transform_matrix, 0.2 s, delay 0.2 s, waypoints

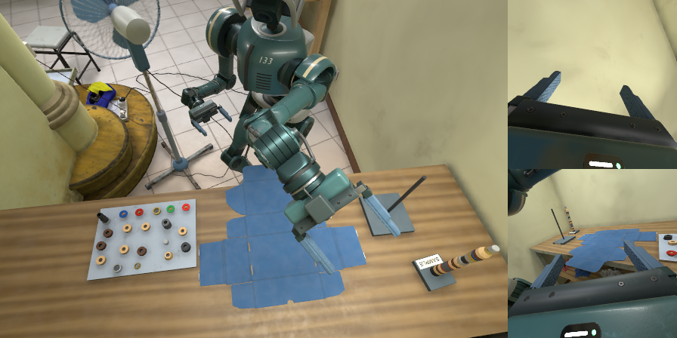R 303 -18 162, 11 99 1, 99 -11 1, 110. L 513 619 538, 4 92 -38, -73 28 62, 110. Base. Camera 727 583 967, -40 -37 -84, -70 72 1
right matrix: -0.008 0.994 0.111 0.303 -0.008 -0.111 0.994 -0.018 1.000 0.007 0.009 0.162; gripper: 0.110
left matrix: -0.679 -0.733 0.039 0.513 -0.254 0.284 0.925 0.619 -0.689 0.618 -0.379 0.538; gripper: 0.110
base: 0.000 0.000 0.000

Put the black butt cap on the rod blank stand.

right matrix: -0.007 0.994 0.111 0.302 -0.009 -0.111 0.994 -0.017 1.000 0.006 0.009 0.163
left matrix: -0.736 -0.666 0.119 0.518 -0.118 0.299 0.947 0.607 -0.667 0.683 -0.298 0.565
